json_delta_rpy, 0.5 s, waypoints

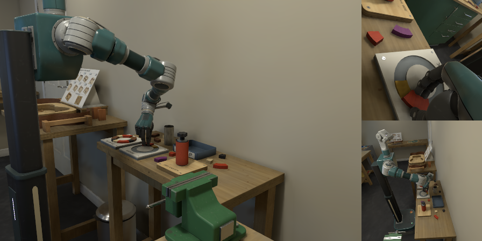R 434 -54 30, -1 -2 -100, -84 -54 2, 21, tips 16 29 124, 24 64 125, 6 65 125, -10 43 56, -22 42 51. Camera -436 -1062 432, 72 66 -22, 68 -74 1

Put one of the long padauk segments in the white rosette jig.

{"arm": {"position": {"x": 0.2, "y": 0.0, "z": 0.0}, "grip": 0.29, "thumb": {"thumb_x": -0.1, "thumb_y": -4.1, "thumb_z": 0.2}, "index": {"index_x": 0.2, "index_y": 3.8, "index_z": 0.2}, "middle": {"middle_x": 0.1, "middle_y": 3.8, "middle_z": 0.3}, "ring": {"ring_x": -0.1, "ring_y": 0.3, "ring_z": -0.3}, "little": {"little_x": 0.4, "little_y": 0.0, "little_z": 0.0}}}
